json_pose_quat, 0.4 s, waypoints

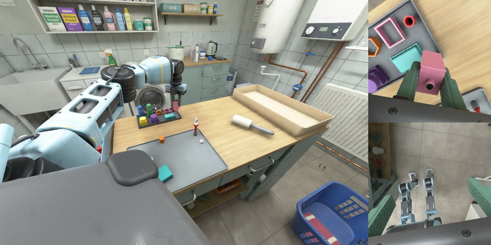R 388 -191 343, 0 0 -100, 0 -100 0, 110. L 589 576 104, 0 0 -100, 45 -89 0, 29. Base. Head 47 38. Camera 177 64 472, 53 58 -62, 73 -68 0
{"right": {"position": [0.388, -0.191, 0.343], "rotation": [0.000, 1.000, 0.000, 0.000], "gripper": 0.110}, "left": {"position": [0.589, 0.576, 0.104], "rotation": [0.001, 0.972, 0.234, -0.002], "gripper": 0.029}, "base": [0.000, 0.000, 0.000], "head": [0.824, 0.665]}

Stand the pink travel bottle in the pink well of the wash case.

{"left": {"position": [0.590, 0.576, 0.097], "rotation": [0.001, 0.972, 0.235, 0.002], "gripper": 0.023}}
